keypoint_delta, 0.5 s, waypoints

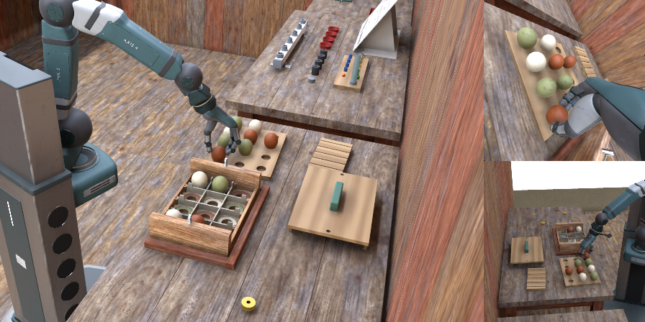R -18 803 1319, -9 98 -16, 97 12 20, 36, tips 15 20 124, 21 73 125, 4 70 126. Base. Camera 858, 3 54 84, 100 -6 0

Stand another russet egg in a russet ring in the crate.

R500489500516502503483498496t500509499i500496499m500499499 B500500500
